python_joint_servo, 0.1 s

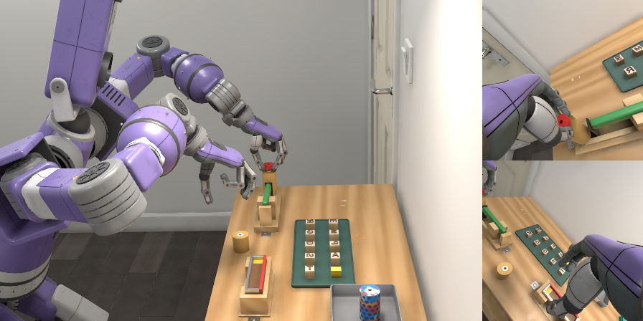R joints 143 47 -87 133 -103 80 -109, 439 -68 203, 0 0 -100, 95 32 0, 60, tips 15 9 125, 24 84 125, 6 84 125, -10 40 66. L joints -11 112 39 125 64 -60 73, 505 289 110, -1 0 -100, -98 -18 1, 18, tips 16 -30 124, 23 -61 125, 6 -65 125, -10 -41 57. Torso joints 326. Base. Camera 614 -1277 796, -11 91 -39, 99 8 -8
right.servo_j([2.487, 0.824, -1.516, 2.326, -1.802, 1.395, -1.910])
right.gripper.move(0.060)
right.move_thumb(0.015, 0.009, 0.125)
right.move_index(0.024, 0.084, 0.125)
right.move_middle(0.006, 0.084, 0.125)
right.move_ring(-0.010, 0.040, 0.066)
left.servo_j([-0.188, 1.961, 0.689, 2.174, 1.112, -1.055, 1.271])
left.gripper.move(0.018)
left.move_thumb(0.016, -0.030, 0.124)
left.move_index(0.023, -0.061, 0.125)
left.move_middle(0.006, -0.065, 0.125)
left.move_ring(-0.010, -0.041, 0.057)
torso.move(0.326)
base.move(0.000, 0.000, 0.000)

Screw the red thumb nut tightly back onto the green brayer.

right.servo_j([2.487, 0.822, -1.516, 2.325, -1.803, 1.396, -1.910])
left.servo_j([-0.146, 1.859, 0.649, 2.083, 1.363, -0.821, 0.607])
left.gripper.move(0.003)
left.move_thumb(0.015, -0.045, 0.119)
left.move_index(0.022, -0.054, 0.123)
left.move_middle(0.006, -0.057, 0.122)
